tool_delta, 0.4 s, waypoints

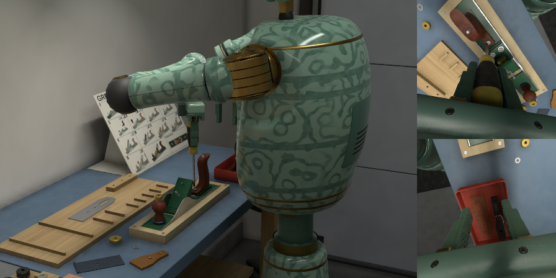R 59 523 1879, 0 100 0, -89 0 45, 44. L -44 535 1706, -1 100 1, 20 1 -98, 29. Base. Camera 1616, 0 30 95, 100 0 0

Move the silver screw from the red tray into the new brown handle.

R499500500 L499502500497500391490 B500500500
